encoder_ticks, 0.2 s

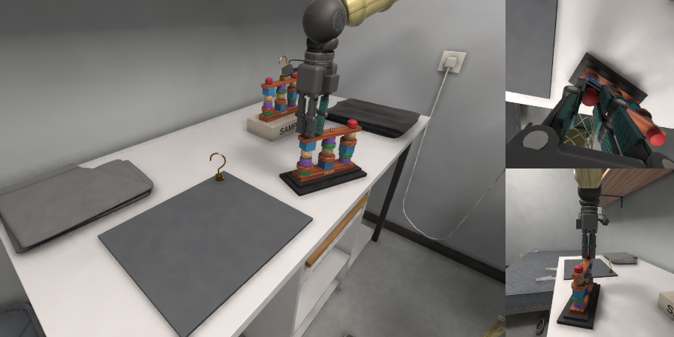R joints 121 49 55 119 -77 -71 80, 640 -207 948, 0 1 -100, -31 -95 -1, 23. Torso joints 612. Camera 457 412 1204, 41 -75 -52, -87 -49 1
3420,2605,2670,3403,1168,1242,2955,23,612

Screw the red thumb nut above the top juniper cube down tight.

3435,2594,2652,3400,1179,1250,3250,13,612
